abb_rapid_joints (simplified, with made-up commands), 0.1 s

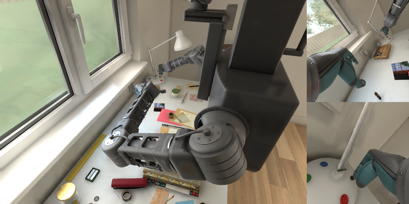R joints 70 61 -116 38 -150 19 -76, 571 -816 793, 23 -29 -93, 56 -74 37, 0, tips 26 43 80, 17 47 124, 6 44 75, -10 40 66. L joints 61 -1 -85 89 13 -55 59, 482 -267 908, 28 -26 -92, -67 63 -38, 40, tips 15 -9 124, 15 -84 125, 6 -43 74, -10 -40 66. Torso joints 399. Base. Camera 69 525 1503, 32 -75 -58, -92 -39 -1
T_ROB_R: MoveAbsJ [69.9,60.7,-116.3,38.0,-149.8,19.0,-75.7], v10, fine, tool0;
T_ROB_R: g_MoveTo 0.0;
T_ROB_R: Set_thumb [25.9,43.4,80.3];
T_ROB_R: Set_index [17.3,46.9,124.1];
T_ROB_R: Set_middle [5.8,43.8,74.6];
T_ROB_R: Set_ring [-10.1,40.1,65.9];
T_ROB_L: MoveAbsJ [61.0,-1.1,-85.0,88.6,13.4,-54.6,58.5], v10, fine, tool0;
T_ROB_L: g_MoveTo 39.8;
T_ROB_L: Set_thumb [15.2,-9.0,124.3];
T_ROB_L: Set_index [15.1,-84.3,125.5];
T_ROB_L: Set_middle [6.4,-43.3,74.1];
T_ROB_L: Set_ring [-10.0,-40.1,65.6];
Set_torso [398.5];
Set_base [0.0,0.0,0.0];

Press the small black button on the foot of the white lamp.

T_ROB_R: MoveAbsJ [68.8,59.8,-116.1,36.5,-150.1,18.2,-74.9], v60, fine, tool0;
T_ROB_R: Set_thumb [25.8,43.5,79.2];
T_ROB_R: Set_index [13.8,49.7,124.1];
T_ROB_R: Set_middle [5.8,43.8,74.5];
T_ROB_R: Set_ring [-10.3,39.7,65.7];
T_ROB_L: g_MoveTo 39.6;
T_ROB_L: Set_thumb [15.4,-8.8,124.4];
T_ROB_L: Set_index [15.5,-84.5,125.5];
T_ROB_L: Set_middle [5.7,-43.5,74.0];
T_ROB_L: Set_ring [-10.0,-40.0,65.7];
